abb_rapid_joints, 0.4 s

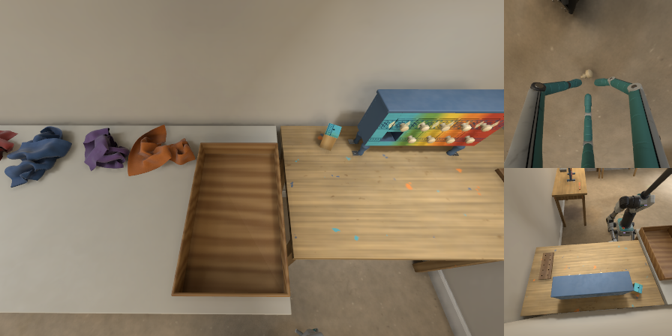R joints 8 14 -13 91 5 -66 9, 360 -295 72, -3 -5 -100, 99 12 -3, 30, tips 0 -21 200, 19 11 199, -18 11 199. Torso joints 22. Base. Camera 514 0 1461, 54 4 -84, 8 -100 0
MoveAbsJ [7.7,14.1,-13.4,90.6,4.8,-66.1,8.7], vmax, fine, tool0;
g_MoveTo 30.0;
Set_thumb [0.0,-21.5,199.6];
Set_index [18.8,10.9,199.4];
Set_middle [-18.1,10.6,199.4];
Set_torso [21.7];
Set_base [0.0,0.0,0.0];

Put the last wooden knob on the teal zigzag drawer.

MoveAbsJ [8.2,13.6,-13.8,88.3,4.4,-64.5,8.9], vmax, fine, tool0;
Set_thumb [0.0,-21.4,199.0];
Set_index [19.0,11.0,199.4];
Set_middle [-18.4,10.8,199.5];
